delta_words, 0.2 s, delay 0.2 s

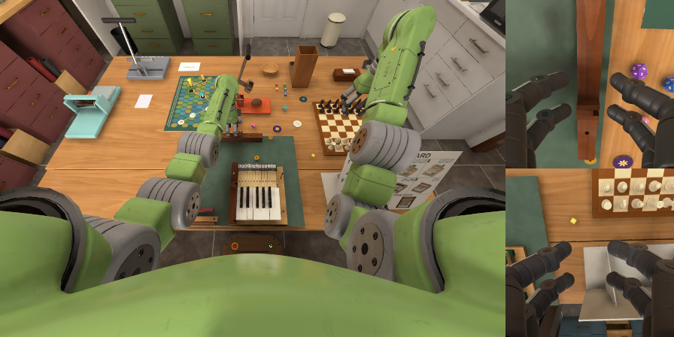R 375 466 482, 0 100 0, 100 0 0, 34, tips 18 -25 147, 18 25 147, -18 25 147, -18 -25 147. L -103 683 566, -1 100 0, 0 0 100, 38, tips 19 27 147, 18 -27 147, -18 -27 146, -18 27 146. Base. Head 0 63. Camera 1569, 0 89 45, 100 0 0

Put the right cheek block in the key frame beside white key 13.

R right 0 close 1i500500500m500500500r500500500 L left 3 down 27 near 1 tipaway 0 open 1t500500500i500500500m500500500r500500500 B500500500 E500499
